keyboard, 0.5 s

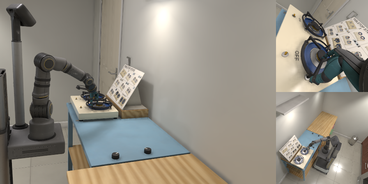R -262 502 1631, 4 100 1, 36 -3 93, 44, tips 14 1 104, 13 78 106, 5 38 53. Base. Camera 605, 2 24 97, 100 -7 0

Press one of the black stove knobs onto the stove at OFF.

> z16 thumb 0 -13 -1 index 0 11 -2 middle 0 -1 7
